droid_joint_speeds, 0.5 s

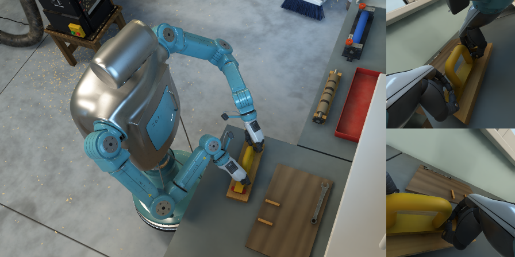R joints 41 16 -64 108 -3 -103 96, 471 -69 33, 13 13 -98, 83 -55 4, 3, tips 18 34 106, 18 58 108, 6 45 63. L joints 42 35 -55 108 40 -59 27, 470 74 32, -7 -17 -98, -84 55 -4, 2, tips 17 -34 106, 19 -58 108, 6 -44 63. Torso joints 287. Base. Camera 740 -649 1473, -32 43 -84, 92 36 -16

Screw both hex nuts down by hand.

[0.21, 0.61, -0.11, 0.16, 0.82, 1.21, -1.12, 0.90, 0.000, -0.014, 0.002, 0.000, 0.010, 0.000, 0.000, 0.000, 0.000, -0.36, -0.51, 0.11, 0.18, -1.43, -1.01, 1.49, 0.91, 0.000, 0.010, 0.001, -0.002, -0.012, 0.000, 0.000, 0.000, 0.002, 0.000, 0.000, 0.000, 0.000]
